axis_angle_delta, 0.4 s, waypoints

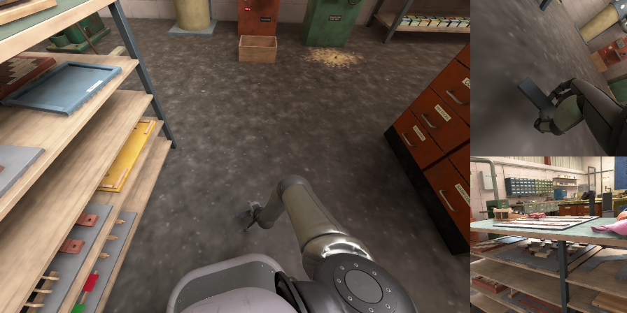R 422 -182 47, 3 0 -100, 100 3 3, 14, tips 14 20 91, 14 56 92, 6 37 53, -8 36 47. Base. Head -14 53. Camera 123 -19 957, 59 -15 -80, -25 -97 0

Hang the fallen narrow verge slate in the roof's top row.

position: 0.6 -0.3 9.5; rotation: 0.09 0.22 0.97 1.9; gripper: 0.0; thumb: 0.0 1.1 -0.5; index: 0.2 -1.3 -0.6; middle: 0.0 0.0 0.0; ring: 0.0 0.0 0.0
base: 0.0 0.0 0.0
